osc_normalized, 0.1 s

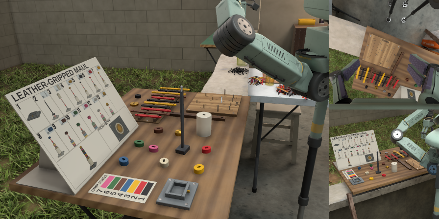R 448 -219 281, -1 0 -100, -3 100 0, 115. Base. Camera 735 983 492, 0 -92 -38, -100 1 -4

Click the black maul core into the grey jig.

[0.069, 0.107, -0.007, -0.002, 0.013, 0.077, -0.80, 0.000, 0.000, 0.000]
